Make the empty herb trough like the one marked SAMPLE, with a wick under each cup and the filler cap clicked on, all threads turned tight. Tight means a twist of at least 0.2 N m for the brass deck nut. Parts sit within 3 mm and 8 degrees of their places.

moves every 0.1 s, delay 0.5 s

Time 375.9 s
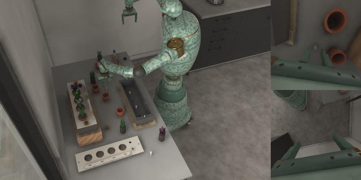C546 R488804759500600500405500469110e550749798 L443846595500600500406501466034e508780564

L501500500
L501500499499500501466
hold
L500499500500500500500
L500499500
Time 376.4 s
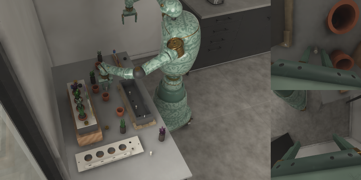C546 R488804759500600500405500469110e550749798 L443853596500600500406501466034e507784566

L500497500
L501488500
L503477497
L512471488
L522469477
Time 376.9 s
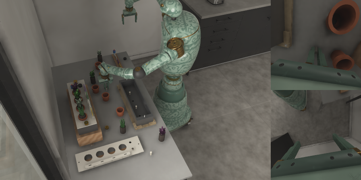C546 R488804759500600500405500469110e550749798 L443853596500600500406500466011e508784565

L529472470
L533477465
L535481463
L536484462
L537486462
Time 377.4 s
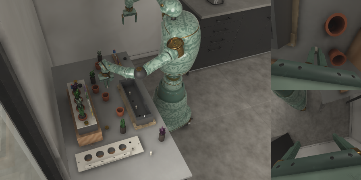C546 R488804759500600500405500469110e550749798 L446843592499600500406499466011e509780561

L537488461
L537491462501500498500
L537492461
L538494461
L537496461
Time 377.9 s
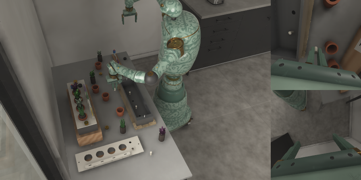C546 R488804759500600500405500469110e550749798 L463832573499600500406499466011e526773541

L537499460
L537502461
L536507462
L535512463
L532520467
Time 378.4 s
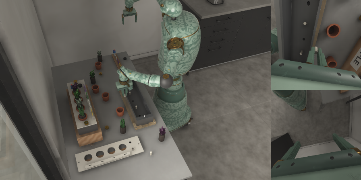C546 R488804759500600500405500469110e550749798 L483828553500600500406500466011e549768529

L527527472
L516527482
L508523491
L503513498
hold
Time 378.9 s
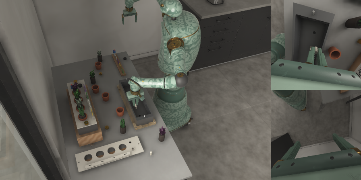C546 R488804759500600500405500469110e550749798 L502832532500600500406500467011e571762525

hold
hold
hold
hold
L499500500
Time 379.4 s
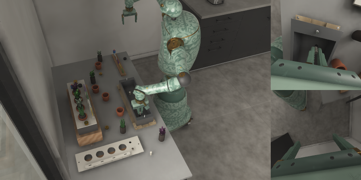C546 R488804759500600500405500469110e550749798 L508843525500600500406500467011e575760525

hold
hold
L500499500
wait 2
L501504499
L501509499
L500509499
L500507499
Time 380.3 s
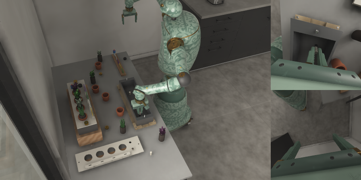C546 R488804759500600500405500469110e550749798 L507843525500600499406500467011e575761525

L500507501
L499508502
L499507501
L500506501
L500504500501500501500
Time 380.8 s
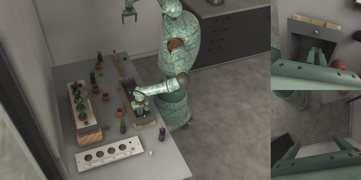C546 R488804759500600500405500469110e550749798 L507846525500600500406500467011e574761525

hold
hold
hold
L500501500500500500515
hold
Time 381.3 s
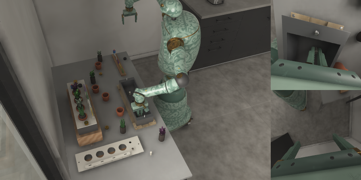C546 R488804759500600500405500469110e550749798 L507850525500600499406500467011e572762525

hold
hold
L501497501
L501488501
L500477500
L500465500
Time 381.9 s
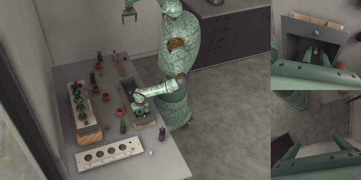C546 R488804759500600500405500469110e550749798 L507850525500600500406500467026e572762525

L500455500e513496500
L500451500
L500453500
L500463500
L499475500
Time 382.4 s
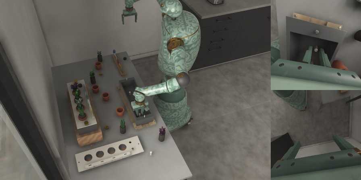C546 R488804759500600500405500469110e550749798 L507845525500600500406500467026e574761525

L500486500
hold
hold
hold
hold
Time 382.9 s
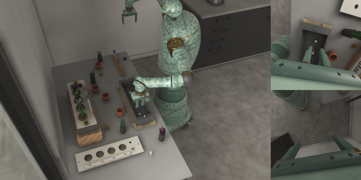C546 R488804759500600500405500469110e550749798 L507822525499600500406499466026e580758525

L500500500
B499503499
B498508497
B497514496
B496519495
B495525493
B495530491
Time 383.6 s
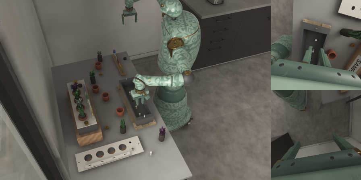C546 R488804759500600500405500469110e550749798 L507818525500600500406500466026e580758525

B494534490
B493538489
B492542488
B491546487
B491547487
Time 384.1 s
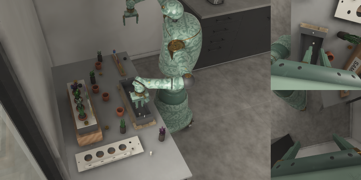C546 R491804753500600500404500470110e554749790 L507818519500600500405500468026e579758517

B491548487
B490550486
B490550486
B491550486
B491549486
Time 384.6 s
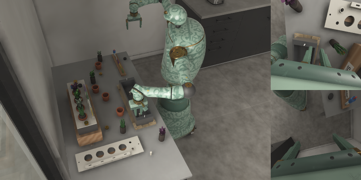C546 R499804735500600500403500475110e563749770 L504818501500600500404500472026e577758496

B491546487
B492545488
B492541489
B493536490
B494532491
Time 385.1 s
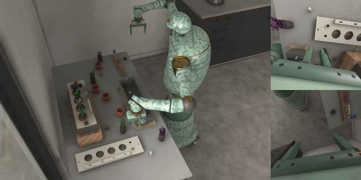C546 R508804713500600500402500480110e573749744 L501818478500600500403500477026e573758470

B495528492
B496522494
B496517495
B497511497
B499506498
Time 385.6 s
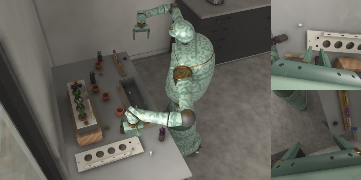C546 R514804693500600500401500484110e581749722 L497818459500600500402500481026e568758448

hold
hold
hold
hold
hold
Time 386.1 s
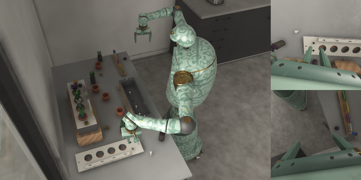C546 R517804684500600500401500486110e584749711 L494818450500600500401500484026e566758437

hold
L509505500500496500508
L520510500500492500500
L530516500500488500500
L538522501500485500500
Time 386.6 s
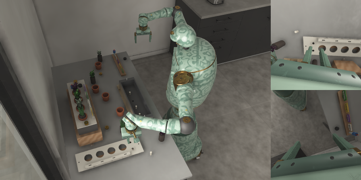C546 R517804684500600500401500486110e584749711 L494818450500600500401500484026e565758437

L541527501500483500500
L541529501500482500500e532493503
L540531500500483500500e527496504
L535531500501486500500e520497504
L524527501501491500500e510500502
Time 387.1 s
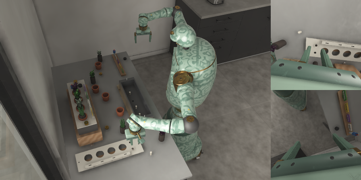C546 R517804684500600500401500486110e584749711 L501823450500600500404500473034e572756437

L513521501500495500500
L505511500
hold
L501500500
hold
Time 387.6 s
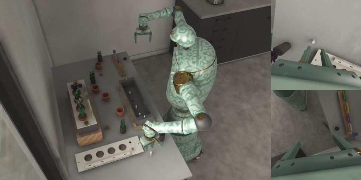C546 R517804684500600500401500486110e584750711 L522839450500600500416500446034e587752439

L500501500
L498506500
L496512500
L496516500500500499500
L497516500
L499512500
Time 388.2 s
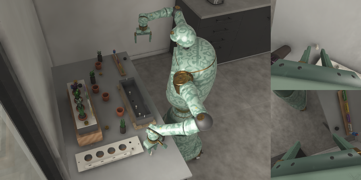C546 R517804684500600500401500486110e584749711 L526845451500600500418500442034e587753439

L500508500
L501504500
hold
hold
L500499500500500500466
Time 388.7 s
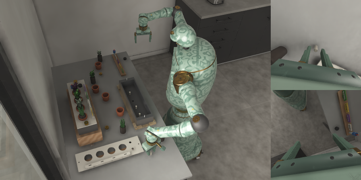C546 R516804684500600500401500486110e584749711 L524851451501600500418501442034e582755438

hold
hold
hold
L500498500
L500488500
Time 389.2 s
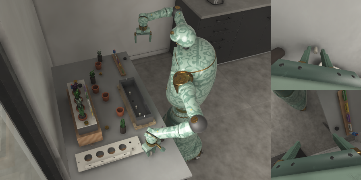C546 R517804684500600500401500486110e584749711 L524853451501600500418501442034e581755437

L499475502e514495502
L496462507e514494503
L490455514500501500500e508493502
L482457524500502500500e493496500
L476464533500503500500e480501497
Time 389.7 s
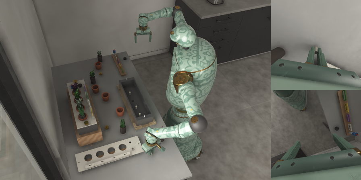C546 R517804684500600500401500486110e584749711 L524852451501600500418501442011e581755437

L473473539500503499500
L472478543500504500500
L473483547501504500500
L474486548501504500500
L476490550500504500500
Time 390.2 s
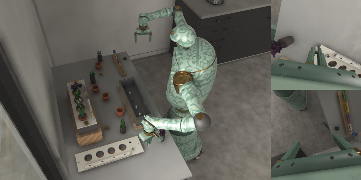C546 R517804684500600500401500486110e584749711 L518832458500600499417500444011e585752438

L478492552500504500500
L481495552500504500500
L483498552500504500500
L486500553500504501500e448517526
L488502555500504501500
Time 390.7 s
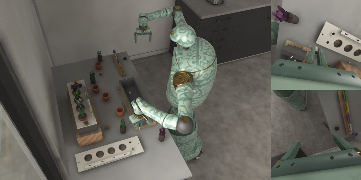C546 R517804684500600500401500486110e584749711 L504822482500600500414500449011e564757437

L491504555500504501500
L494506555501504500500
L496509554501504500500
L498513553501503501500
L501517552500503501500
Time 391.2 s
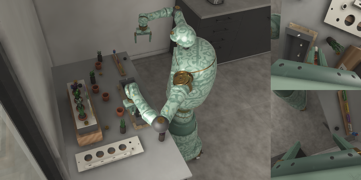C546 R516804684500600500401500486110e584749711 L495820511500600499410500456011e534769447

L503521550500504500500
L504527545501503500500
L505533538501503501500
L504531524
L502525511
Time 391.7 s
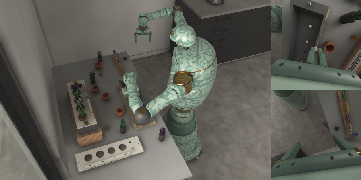C546 R516804684500600500401500486110e584749711 L493826540500600499408500462011e511776468

L501515503501500500500e505515502
hold
hold
hold
hold
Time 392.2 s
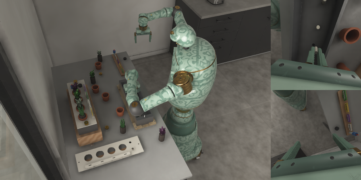C546 R516804684500600500401500486110e584749711 L495840560500600499406500466011e503786488

hold
hold
L501500499
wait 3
L502504501
L504508502
L505509502
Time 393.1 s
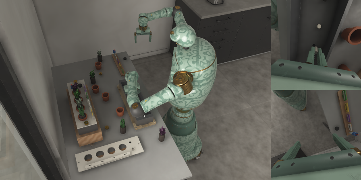C546 R516804684500600500401500486110e584749711 L495843560500600500406500466011e504790489

L504507502
L501507502
L499508502
L500507501
L500506500
hold
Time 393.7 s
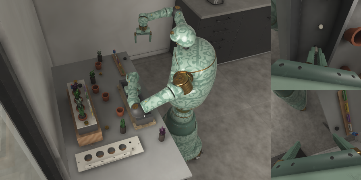C546 R516804684500600500401500486110e584749711 L496846561500600500406500466011e505792489

hold
hold
L500502500500500500515
hold
L500501500
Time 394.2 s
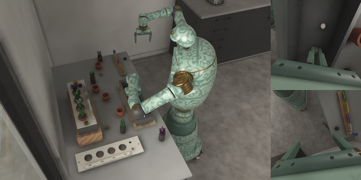C546 R517804684500600500401500486110e584749711 L496849562500600500406500466011e506794490

hold
L501497500
L500487500
L500474499
L499461498500499500500
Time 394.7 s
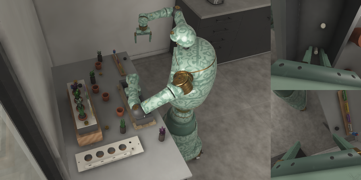C546 R516804684500600500401500486110e584749711 L496850562500600499406500466026e506795490

L498456496500496500500
L493460483500485500500
L488469468500474500522e506474470
L486477458500467500500e513480463
L484483456500465500500
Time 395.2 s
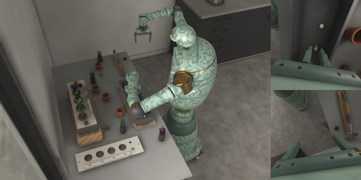C546 R516804684500600500401500486110e584749711 L496842561500600500406500466026e504791490

L484487457500464500500
L484490457500464500500
L484492456499464500500
L485493457499465500500
L484494457500465500500
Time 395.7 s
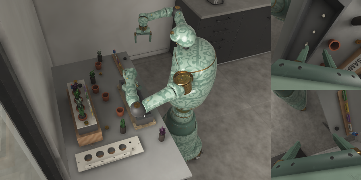C546 R517804684500600500401500486110e584749711 L491825547500600500427500432048e505776478

L484495457500465500500
L484496456499465500500
L484497456499465500500
L484498456499465500500
L484499457499465501500
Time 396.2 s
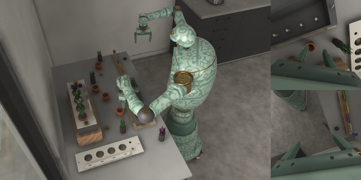C546 R516804684500600500401500486110e584749711 L482820524500600500484500401048e515768462

L484501457499465501500
L484502457500465501500
L484504457500465500500
L484506457499465500500
L484508457499464501500
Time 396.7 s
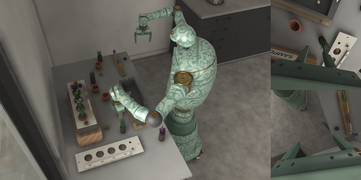C546 R517804684500600500401500486110e584749711 L473819500501600500549500413048e525765452

L484510456499465501500
L484514456499465501500
L484520458499465501500
L485529462499468500500
L487535467499474500500
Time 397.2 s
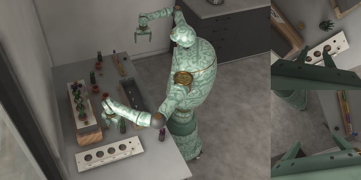C546 R516804684500600500401500486110e584749711 L463821477501600501592499461048e530765449

L492533479499484501500
L497525491499493501500
L499514498499498501500
hold
hold
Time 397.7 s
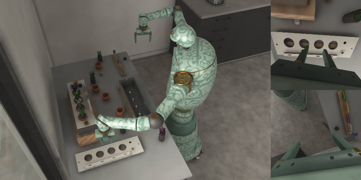C546 R517804684500600500401500486110e584749711 L455833455501600501597498523048e527767451

hold
hold
hold
hold
L500500501
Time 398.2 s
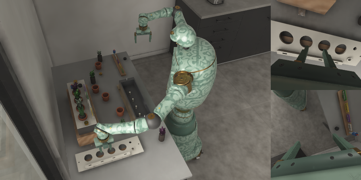C546 R516804684500600500401500486110e584749711 L454842451501600500594499534048e524772454

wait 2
L501499500
hold
L500504500
L498512502
L497518502
L499521501
L500518501
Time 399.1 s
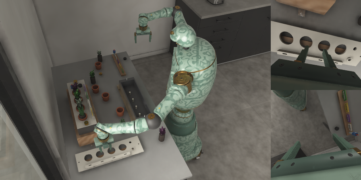C546 R516804684500600500401500486110e584749711 L454842451500600500594500533048e524772454

L500513500500499501500
L500506499
hold
L501500500
L500500500500500500460
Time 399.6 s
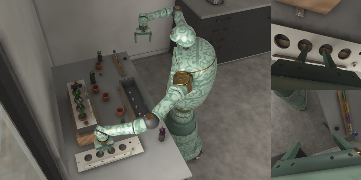C546 R516804684500600500401500486110e584749711 L453850452501600500594499533048e522775456

L500500500500500500460
L500499501500500500464
hold
hold
hold
